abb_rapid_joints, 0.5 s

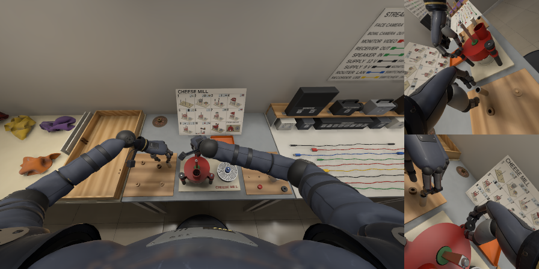R joints 41 20 -77 100 14 -69 58, 470 28 987, -1 1 -100, 93 37 0, 22, tips 16 29 124, 24 65 125, 6 67 125, -10 43 56, -22 42 51. L joints 24 49 -48 95 82 -56 -57, 441 202 963, 0 0 -100, -18 98 0, 29, tips 15 -24 124, 24 -69 125, 7 -69 125, -10 -40 66, -21 -39 60. Torso joints 924. Base. Head 0 54. Camera 122 1 1625, 58 0 -81, 0 -100 0
T_ROB_R: MoveAbsJ [41.0,20.3,-76.9,100.4,14.2,-69.2,58.1], vmax, fine, tool0;
T_ROB_R: g_MoveTo 21.7;
T_ROB_R: Set_thumb [16.2,29.1,124.0];
T_ROB_R: Set_index [24.0,65.2,125.0];
T_ROB_R: Set_middle [6.4,66.5,125.2];
T_ROB_R: Set_ring [-10.1,42.9,55.9];
T_ROB_R: Set_little [-21.9,41.8,50.7];
T_ROB_L: MoveAbsJ [24.5,48.9,-47.5,95.4,82.1,-56.3,-57.3], vmax, fine, tool0;
T_ROB_L: g_MoveTo 29.4;
T_ROB_L: Set_thumb [14.9,-24.4,124.2];
T_ROB_L: Set_index [23.8,-68.7,125.2];
T_ROB_L: Set_middle [6.6,-68.8,124.9];
T_ROB_L: Set_ring [-9.8,-40.2,66.1];
T_ROB_L: Set_little [-21.1,-39.4,59.8];
Set_torso [924.0];
Set_base [0.0,0.0,0.0];
Set_head [0.0,54.3];

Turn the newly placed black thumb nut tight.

T_ROB_R: MoveAbsJ [35.5,10.7,-72.4,96.2,0.5,-90.6,80.4], vmax, fine, tool0;
T_ROB_R: g_MoveTo 25.8;
T_ROB_R: Set_thumb [16.1,26.2,124.3];
T_ROB_R: Set_index [23.8,68.3,125.2];
T_ROB_R: Set_middle [6.6,69.2,125.4];
T_ROB_R: Set_ring [-10.2,43.1,55.9];
T_ROB_R: Set_little [-21.5,41.8,50.6];
T_ROB_L: MoveAbsJ [24.6,48.8,-47.6,95.4,81.9,-56.4,-57.0], vmax, fine, tool0;
T_ROB_L: g_MoveTo 29.5;
T_ROB_L: Set_thumb [15.0,-24.2,124.2];
T_ROB_L: Set_index [23.8,-68.9,125.2];
T_ROB_L: Set_middle [6.6,-69.0,124.9];
T_ROB_L: Set_ring [-9.9,-40.3,66.8];
T_ROB_L: Set_little [-20.6,-39.4,59.3];
Set_base [0.0,-0.1,0.0];
